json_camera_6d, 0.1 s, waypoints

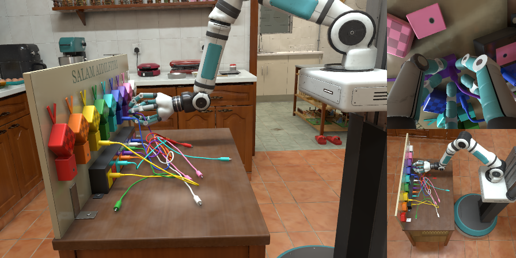R -220 -63 1107, -98 18 6, 5 56 -83, 34, tips 0 -25 147, 24 -8 147, 15 20 146, -15 20 147, -24 -8 147. Base. Camera 1184, -4 -96 -28
{"arm": {"position": [-0.220, -0.063, 1.107], "rotation": [0.180, 0.811, 0.557, 0.048, 0.558, -0.828], "gripper": 0.034, "thumb": [0.000, -0.025, 0.147], "index": [0.024, -0.008, 0.147], "middle": [0.015, 0.020, 0.146], "ring": [-0.015, 0.020, 0.147], "little": [-0.024, -0.008, 0.147]}, "base": [0.000, 0.000, 0.000]}

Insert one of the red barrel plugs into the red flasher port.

{"arm": {"position": [-0.206, -0.069, 1.105], "rotation": [0.179, 0.811, 0.557, 0.048, 0.558, -0.828], "gripper": 0.034, "thumb": [0.000, -0.025, 0.147], "index": [0.023, -0.008, 0.147], "middle": [0.015, 0.020, 0.146], "ring": [-0.014, 0.020, 0.147], "little": [-0.024, -0.008, 0.146]}, "base": [0.001, 0.000, 0.001]}
